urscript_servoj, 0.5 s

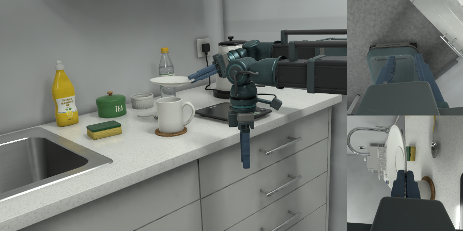R joints 46 65 59 72 -70 6, 627 -459 1043, 88 37 -28, -26 -11 -96, 2. L joints -35 72 55 0 -90 36, 485 -131 872, 0 0 -100, 3 -100 0, 32. Torso joints 622. Camera 560 844 1267, 10 -96 -26, -99 -9 -8
servoj([0.7996, 0.065, 0.059, 1.2642, -1.2145, 0.1092]) # right
rq_move(249) # right
servoj([-0.6044, 0.072, 0.055, -0.0009, -1.5693, 0.6334]) # left
rq_move(153) # left
set_torso([0.622])

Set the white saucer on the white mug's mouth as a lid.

servoj([0.6780, 0.056, 0.051, 1.2712, -1.3152, 0.0751]) # right
rq_move(255) # right
